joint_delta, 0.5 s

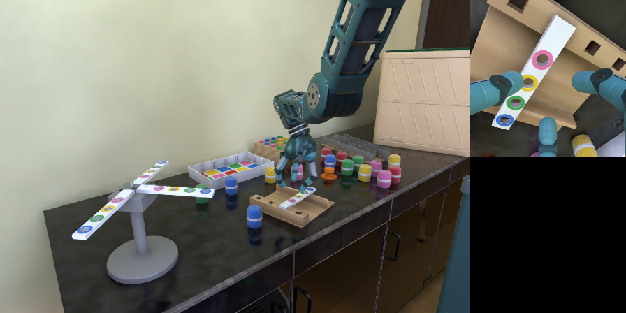R joints 23 23 63 -18 -109 -38, 446 -171 97, 18 4 -98, 96 22 18, 51, tips 0 -34 152, 29 17 152, -29 17 152. Torso joints 756. Base. Camera -167 448 475, 79 -52 -32, -56 -83 -4

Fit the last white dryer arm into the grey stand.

R505519439506533517501t500500500i500500500m500500500 B500500500
